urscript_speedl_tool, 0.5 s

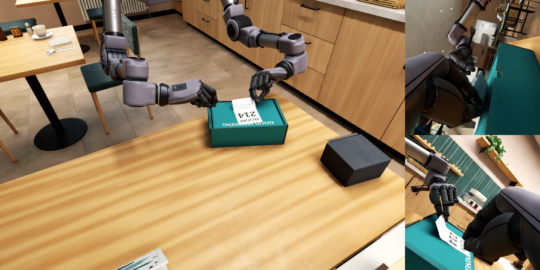R 5 429 640, 66 74 10, 73 -67 12, 0, tips 14 45 124, 21 54 126, 5 57 124, -12 41 61, -27 38 55. L 167 469 711, -33 59 -74, 85 53 5, 0, tips 15 -43 124, 21 -54 125, 5 -50 125, -12 -41 60, -27 -39 54. Base. Camera 567, -3 66 75, 100 4 0

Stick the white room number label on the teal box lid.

speedl(in_tool([0.000, 0.000, 0.000, 0.00, 0.00, 0.00]), a=5) # right
rq_move(255) # right
set_thumb([0.000, 0.003, 0.000]) # right
set_index([0.000, 0.000, 0.000]) # right
set_middle([0.000, 0.000, 0.000]) # right
set_ring([0.000, 0.000, 0.000]) # right
set_little([0.000, 0.000, 0.000]) # right
speedl(in_tool([-0.006, 0.006, 0.003, 0.18, 0.14, 0.17]), a=5) # left
rq_move(255) # left
set_thumb([0.000, 0.000, 0.000]) # left
set_index([0.000, 0.000, 0.000]) # left
set_middle([0.000, 0.000, 0.000]) # left
set_ring([0.000, 0.000, 0.000]) # left
set_little([0.000, 0.000, 0.000]) # left
set_base([0.000, 0.000, 0.000])
